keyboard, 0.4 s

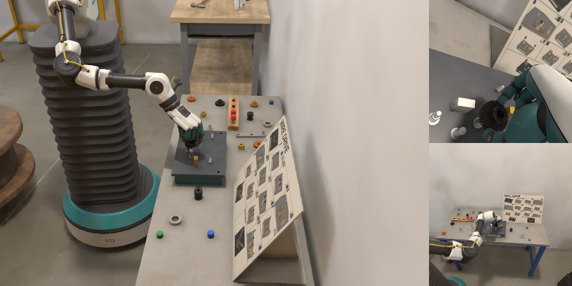R -83 774 1135, 0 100 0, 91 0 -42, 24, tips 16 20 125, 15 72 125, 6 45 63, -10 43 56, -22 41 51. Base. Camera 1696, 0 57 82, 100 0 0

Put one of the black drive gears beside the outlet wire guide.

> a1 f10 s1 x16
